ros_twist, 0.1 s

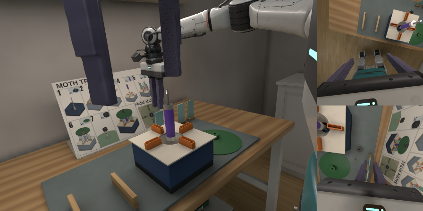R 565 -449 137, 4 -2 -100, 94 -34 4, 24. L 303 -35 328, 0 0 -100, 0 -100 0, 128. Camera 169 149 364, 52 -80 -30, -85 -52 -10

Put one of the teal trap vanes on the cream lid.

right_twist: {linear: {x: 0.000, y: 0.000, z: -0.128}, angular: {x: 0.04, y: -0.04, z: 0.03}}
right_gripper: {position: 0.024}
left_twist: {linear: {x: 0.000, y: 0.000, z: 0.000}, angular: {x: 0.00, y: 0.00, z: 0.00}}
left_gripper: {position: 0.128}
